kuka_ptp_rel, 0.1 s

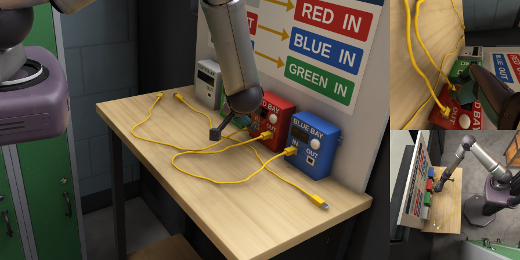R joints 21 66 18 94 -92 -35 -33, 614 78 933, 68 12 -72, -17 99 0, 2, tips 15 34 124, 16 59 125, 7 45 63, -10 43 56, -22 42 51. Torso joints 851. Base. Camera 90 -689 1413, 38 79 -48, 91 -41 5

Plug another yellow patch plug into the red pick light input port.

PTP_REL {A1 -0.25, A2 0.14, A3 -0.20, A4 -0.64, A5 -0.43, A6 -0.13, A7 0.74}
GRIP(0.0)
